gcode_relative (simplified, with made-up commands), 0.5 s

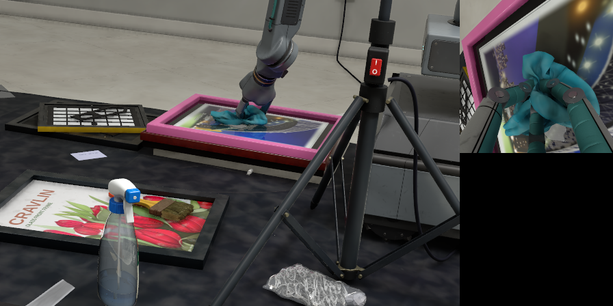R 596 -239 93, 35 -51 -78, -45 64 -62, 2, tips 0 -7 148, 8 6 149, -8 6 149. Camera 208 1653 626, 21 -93 -32, -97 -24 8

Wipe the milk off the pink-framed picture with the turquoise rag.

G91 G1 X29.9 Y52.3 Z-0.1 A0.0 B0.0 C0.0 S39.0
